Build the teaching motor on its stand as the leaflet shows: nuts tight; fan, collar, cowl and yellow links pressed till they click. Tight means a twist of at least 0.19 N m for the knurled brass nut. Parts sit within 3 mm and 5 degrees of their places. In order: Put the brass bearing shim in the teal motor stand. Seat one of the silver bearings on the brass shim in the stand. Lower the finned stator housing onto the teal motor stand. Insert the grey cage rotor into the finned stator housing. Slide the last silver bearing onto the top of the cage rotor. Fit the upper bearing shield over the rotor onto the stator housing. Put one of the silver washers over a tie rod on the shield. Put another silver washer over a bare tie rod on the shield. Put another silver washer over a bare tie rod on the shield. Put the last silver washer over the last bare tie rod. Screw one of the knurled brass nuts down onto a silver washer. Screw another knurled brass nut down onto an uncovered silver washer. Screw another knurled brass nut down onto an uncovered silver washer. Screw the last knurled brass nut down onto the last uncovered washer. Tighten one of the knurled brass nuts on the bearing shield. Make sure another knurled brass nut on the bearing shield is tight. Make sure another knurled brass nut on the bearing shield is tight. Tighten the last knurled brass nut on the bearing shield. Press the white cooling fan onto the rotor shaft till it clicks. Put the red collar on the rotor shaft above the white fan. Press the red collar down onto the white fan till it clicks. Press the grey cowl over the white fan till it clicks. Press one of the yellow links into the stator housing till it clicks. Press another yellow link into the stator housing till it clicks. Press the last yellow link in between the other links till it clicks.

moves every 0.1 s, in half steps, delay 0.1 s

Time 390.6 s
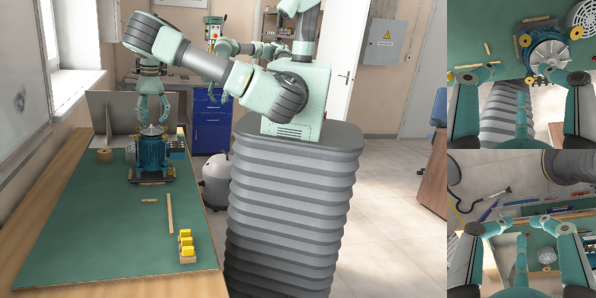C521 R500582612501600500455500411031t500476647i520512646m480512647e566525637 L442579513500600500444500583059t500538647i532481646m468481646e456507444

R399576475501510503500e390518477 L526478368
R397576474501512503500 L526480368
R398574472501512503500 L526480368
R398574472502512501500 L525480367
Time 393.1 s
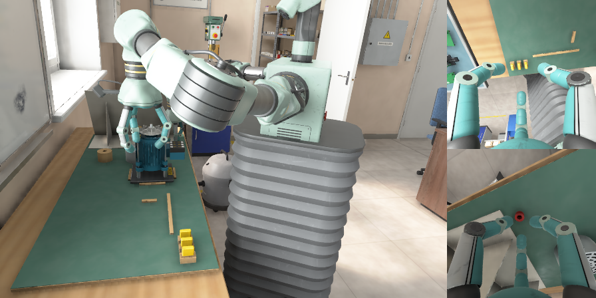C521 R450628600500600500435501424031t500476647i520512646m480512647e515547617 L458566421500600500444500583059t500538647i533481646m467481646e498524366

hold
hold
hold
R504520498
R506540494
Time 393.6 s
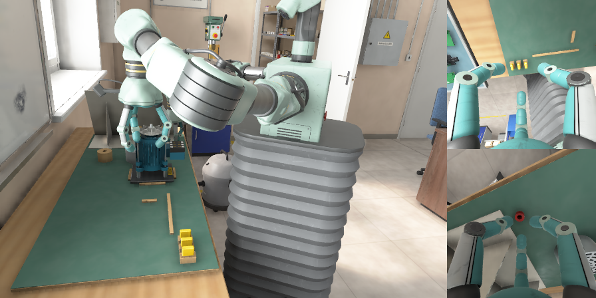C521 R450628600500600500435500424031t500476647i520512646m480512647e515547617 L458566421500600500445500583059t500538647i533481646m467481646e498524366

R508556496
R506554499
R504536501
hold
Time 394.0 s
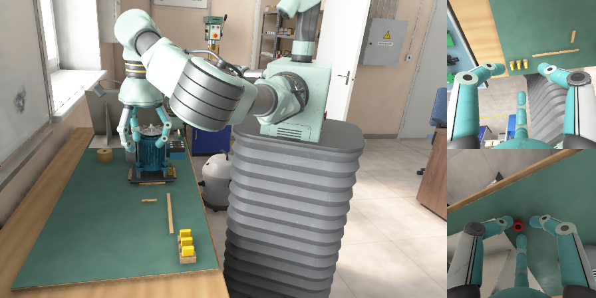C521 R450637599501600500435501424031t500476647i520512646m480512647e514552616 L458566421500600500444500583059t500538647i533481646m467481646e498524366

R503502499
Rt500504500i497498500m504498500
Rt500505500i496498500
Rt500505500i496498500m504498500
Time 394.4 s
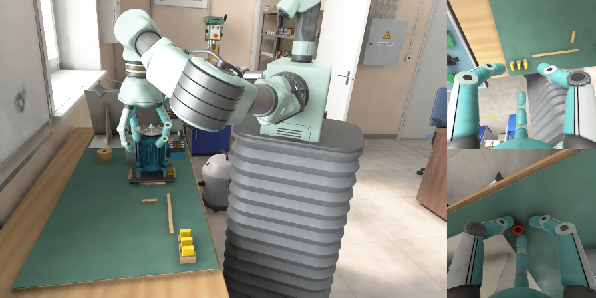C521 R450638599500600500435501424028t500478647i519511646m481511647e514553615 L458566421500600500444500583059t500538647i533481646m467481646e498524366

Rt500505500i496498500m504498500
Rt500502499i497498499m503498499
Rt500505498i494496497m507495497
R503498499m506495496
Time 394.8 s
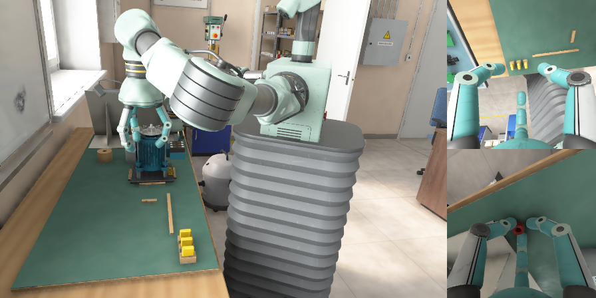C521 R450638599500600500435501424019t500482646i514508645m485510646e514553615 L458566421500600500444500583059t500538647i533481646m467481646e498524366

R504498493t500506498i495497498m506495497
R507496486
R511496481m504494498
R511496481t500504498i499500500m503495498
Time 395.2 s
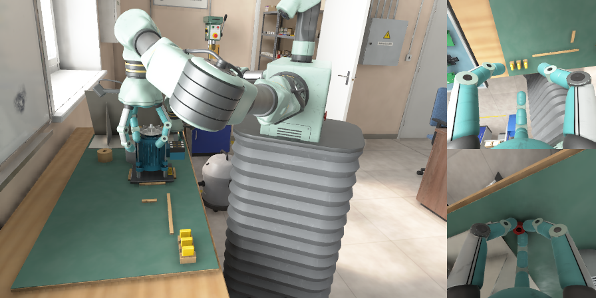C521 R451638598500600500435500424014t500483646i510506644m487510646e514553615 L458566421500600500444500583059t500538647i533481646m467481646e498524366

R509498487t500501499i501500500m501498499
Rt500499500m499500500
R504498498t500498500i502501500m498501500
Rt500497500i503502500m497502500
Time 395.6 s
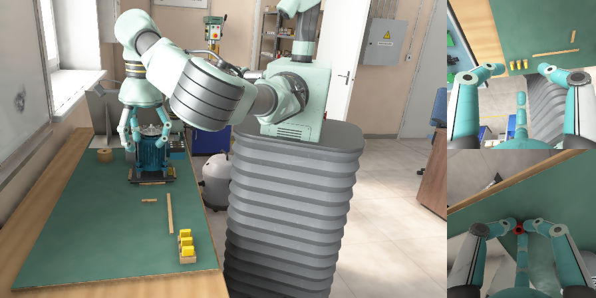C521 R451638595500600500435501424016t500482646i510506644m486511646e514553615 L458566421500600500444500583059t500538647i533481646m467481646e498524366

Rt500496500i504503500m497502500
Rt500496500i506504501m496501500
Ri506504502
Ri506503502m497500500
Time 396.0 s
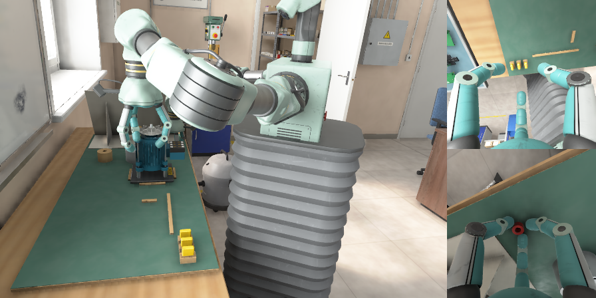C521 R452638595500600500435501424027t500477646i516510645m481512646e514553615 L458566421500600500444500583059t500538647i533481646m467481646e498524366

Ri504502502
hold
R500494507
R497492515
hold
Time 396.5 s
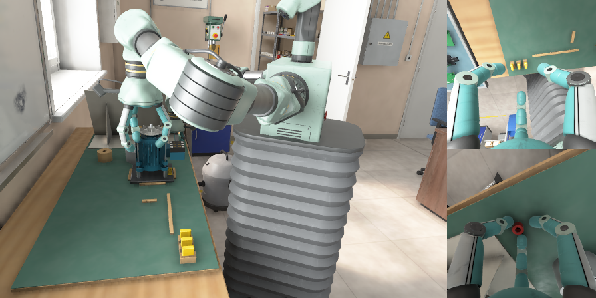C521 R451638595500600500435501424031t500476646i520512646m480512646e514553615 L458566421500600500444500583059t500538647i533481646m467481646e498524366

R501496510
hold
hold
hold
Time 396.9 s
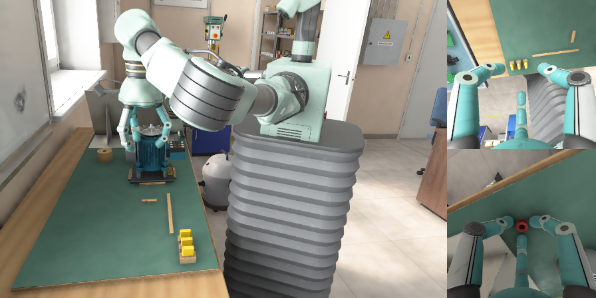C521 R451637597500600500435501424031t500476646i520512647m480512646e514553615 L458566421500600500444500583059t500538647i533481646m467481646e498524366

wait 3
R503498499
hold
hold
R503502499
R503504499t500504500i497498500m503498500
R503504499t500510500i496498500m509494500
Rt500505500i496498500
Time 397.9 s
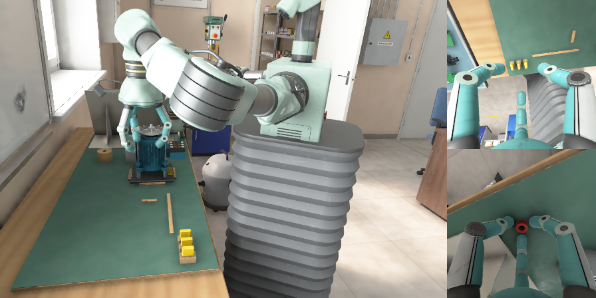C521 R451638597500600500435501424028t500479646i519511647m481512646e514553615 L458566421500600500444500583059t500538647i533481646m467481646e498524366

Rt500505500i496498500m504497500
Rt500503500i496497500m503498500
Ri495497500
Rt500501499i497498499m503498499
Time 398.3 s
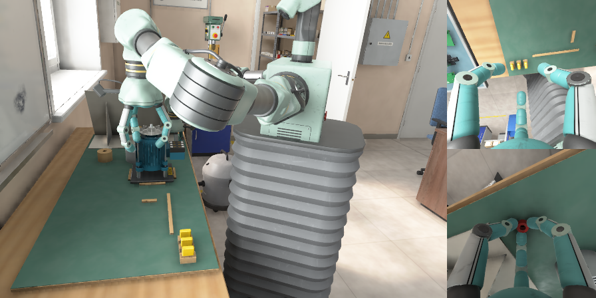C521 R451638597500600500435500424016t500485647i516509647m487507647e514553615 L458566421500600500444500583059t500538647i533481646m467481646e498524366

Rt500505497i493496496m507496496
Rt500508496i489494494m511494494
Rt500508496i489494494m511494494
hold
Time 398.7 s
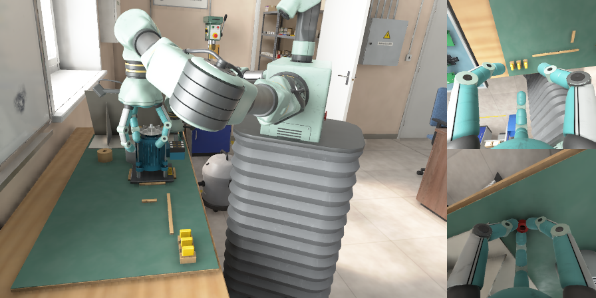C521 R451638597500600500435500424014t500486646i515509646m488506646e514554615 L458566421500600500444500583059t500538647i533481646m467481646e498524366

hold
R503478502
R503454499499498502500m510495495
R501420498499496502500
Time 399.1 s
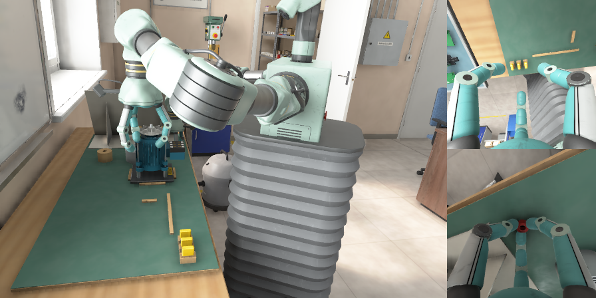C521 R451636597500600500435500424014t500486646i515509646m488506646e515552616 L458566421500600500444500583059t500538647i533481646m467481646e498524366

R502400494500492500500
R499384480500490500500
R496380459500490500500
R490386436500490500500
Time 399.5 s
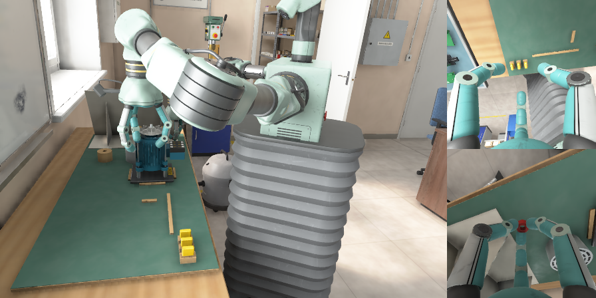C521 R450618594500600500439500421014t500486646i515509646m488506646e515541617 L458566421500600500444500583059t500538647i533481646m467481646e498524366

R487396416500490500500e462436463
R484410402500490500500e458440452
R483420392498492499500e451450443
R481430388498492499500i490493494m511496494
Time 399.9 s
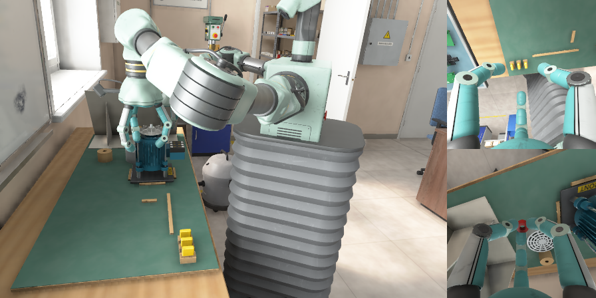C521 R448603581499600500443500418014t500486646i515509646m488506646e511533613 L458566421500600500444500583059t500538647i533481646m467481646e498524366

R481432386498492499500
R481432386500490500500
R482434384500490500500
R482436384500490500500
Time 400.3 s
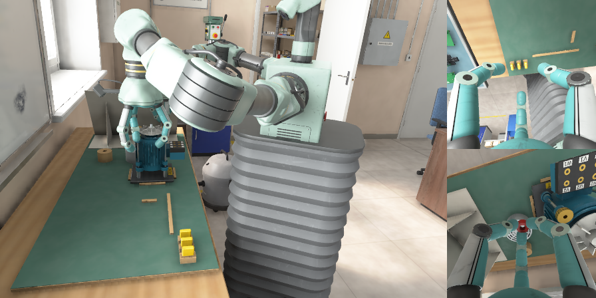C521 R444592561500600500447500415014t500486646i515508646m489506646e503526602 L458566421500600500444500583059t500538647i533481646m467481646e498524366

R480438383500490500500
R481448388500490500500
R482462394499490502500
R488488417499490502500t500507497i489494494m509495495
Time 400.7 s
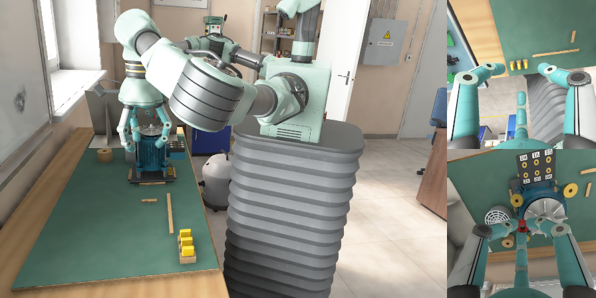C521 R440582541500600500452501412014t500486646i515508646m489507646e496519588 L458566421500600500444500583059t500538647i533481646m467481646e498524366

R494508445499492502500
R498516474
hold
hold
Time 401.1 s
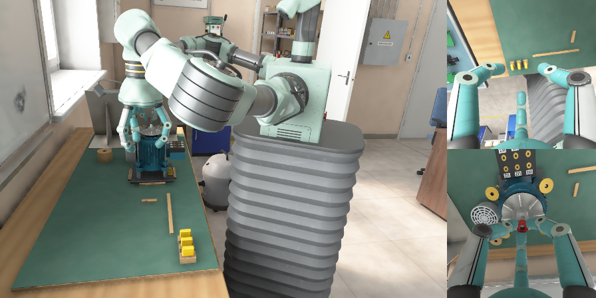C521 R438583532500600500456500410014t500486646i515508646m489506646e492520579 L458566421500600500444500583059t500538647i533481646m467481646e498524366

hold
hold
R504498501
R504502501
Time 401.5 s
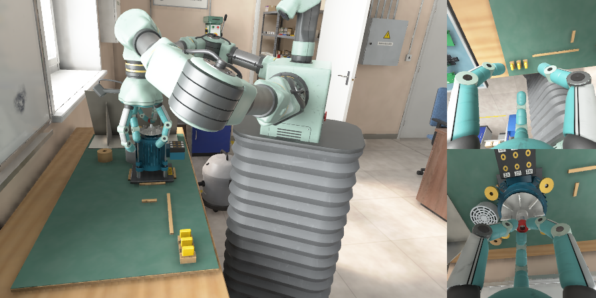C521 R438584532500600500456500410014t500486646i515508646m489506646e492520578 L458566421500600500445500583059t500538647i533481646m467481646e498524366

R506506502
R506510502
R505510503
R503510502
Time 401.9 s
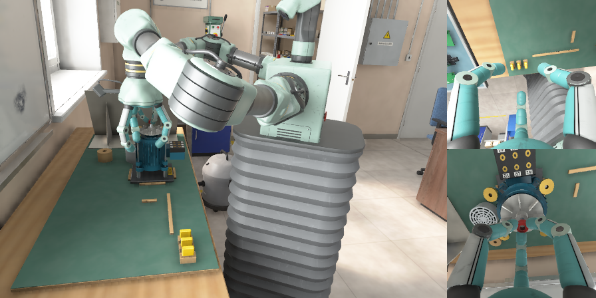C521 R438585532500600500456500410014t500486646i515508646m489506646e491521579 L458566421500600500444500583059t500538647i533481646m467481646e498524366

R503510502
R504512501500498500500
R504512501
hold
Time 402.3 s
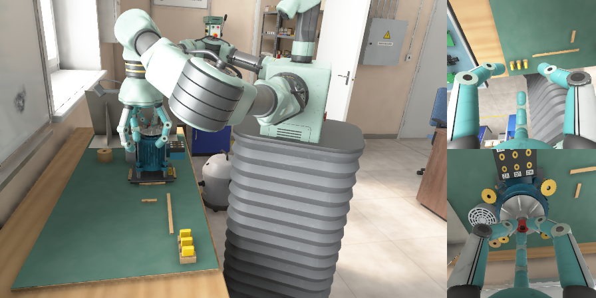C521 R438588532500600500457500410014t500486646i515508646m489506646e491522579 L458566421500600500444500583059t500538647i533481646m467481646e498524366

hold
hold
hold
Rt500504499i494497498m505498498
Rt500499500i499500500m501500500
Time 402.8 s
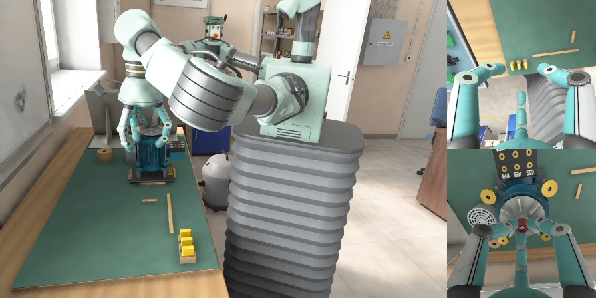C521 R438588532500600500457500410014t500485646i515508646m489506646e491523579 L458566421500600500444500583059t500538647i533481646m467481646e498524366

Rt500499500i501501500m499501500
Rt500497500i502501500m498501500
Rt500497499i503502499m497502499
Rt500494500i505503500m494504500
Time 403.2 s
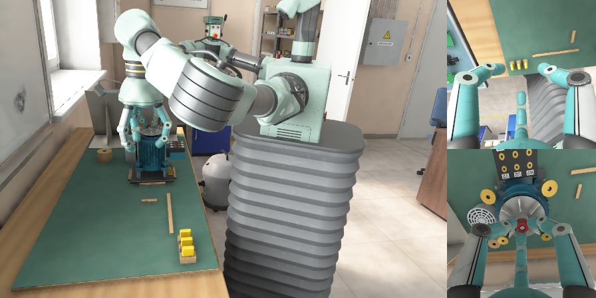C521 R438588532500600500457500410018t500483646i517509647m487507646e491523579 L458566421500600500444500583059t500538647i533481646m467481646e498524366

Ri503502500
Rm496503501
R504490501
R506478499m499501500
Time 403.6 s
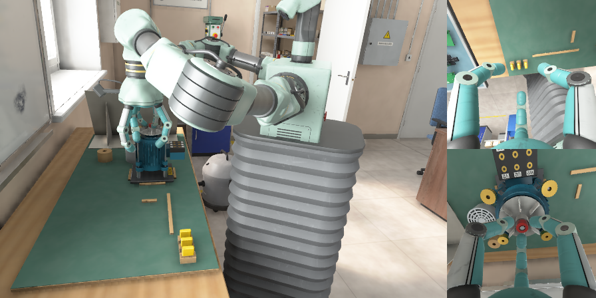C521 R438588532500600500457500410029t500478646i520511646m481511646e491523579 L458566421500600500444500583059t500538647i533481646m467481646e498524366

R506472499t500505500i496498500m504497500
R506478499m504497500
Rt500505500i496498500
Rt500505500i496498500m505498500
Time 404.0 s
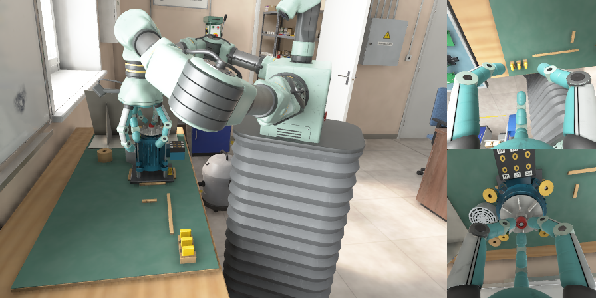C521 R439585531500600500457500410022t500482646i517510646m484509647e491521579 L458566421500600500444500583059t500538647i533481646m467481646e498524366

Rt500505500i496498500m504498500
Rt500505500i496498500m505498500
Rt500505500i496498500m505497500
Ri496497500
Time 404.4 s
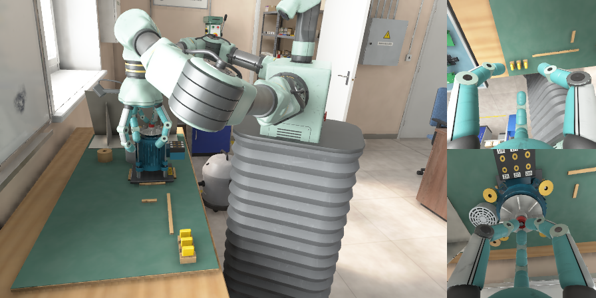C521 R439585531500600500457500410011t500488647i513508647m489507647e491521579 L458566421500600500444500583059t500538647i533481646m467481646e498524366

Ri496497500
Rt500504498i495497497m506496497
Rt500501500i498499500m500499500
Rt500499500m499500500
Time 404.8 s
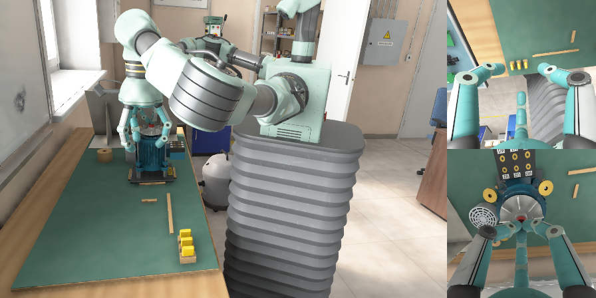C521 R439585531500600500457500410002t500491646i508505646m492504646e491521579 L458566421500600500444500583059t500538647i533481646m467481646e498524366

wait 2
R503500502
R503506502
R503512502
R504516501
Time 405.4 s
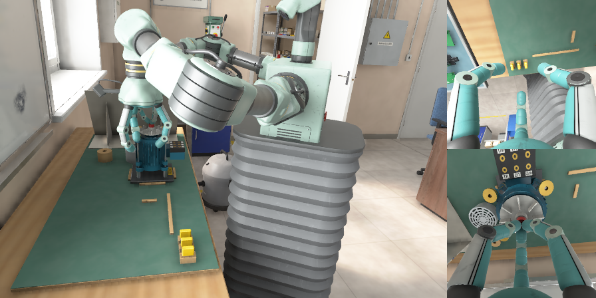C521 R439585531500600500457500410003t500490646i508504646m492504646e491521579 L458566421500600500444500583059t500538647i533481646m467481646e498524366

R503518502
R503520502
Ri499500500m501501500
Rt500504498i495498498m505498498
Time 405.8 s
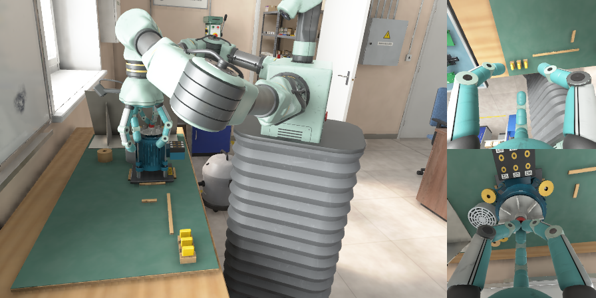C521 R439586531499600500457499410003t500489646i508504646m491504646e491522579 L458566421500600500444500583059t500538647i533481646m467481646e498524366

R502520504t500507497i491496496m509496496
Rt500508496i491495495m509496495
Rt500508496i491495495m509496495
Rt500509496i491495495m510495495
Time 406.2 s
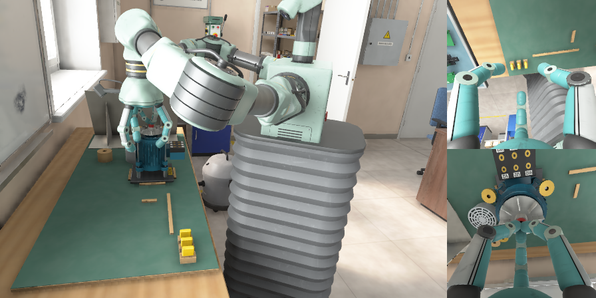C521 R439586531499600500457500410000t500491646i505503644m494503644e491522579 L458566421500600500445500583059t500538647i533481646m467481646e497524366

Rt500509495i490494494m510495494
Rt500510495i489494494m511495494
Rt500511495i488494493m512494493
R503518502t500511494i488493492m513494492
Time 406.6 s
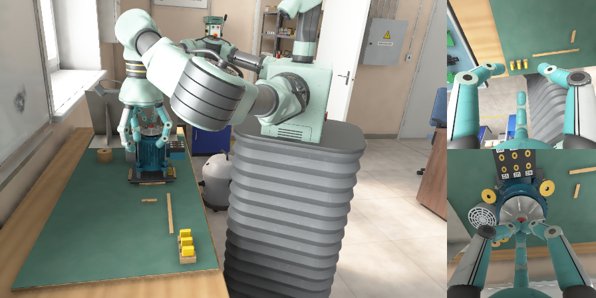C521 R439586531499600500457500410000t500491646i505502644m494502644e491522579 L458566421500600500444500583059t500538647i533481646m467481646e497524366

R503522502
Ri488494493m512494493
R503524502t500510495
Rt500511494i487493492m513494492
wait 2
Rt500512494m514493492
R503526502i486493492
R503528502i486493491m514493491
R503530502
Ri487493492m514493492
hold
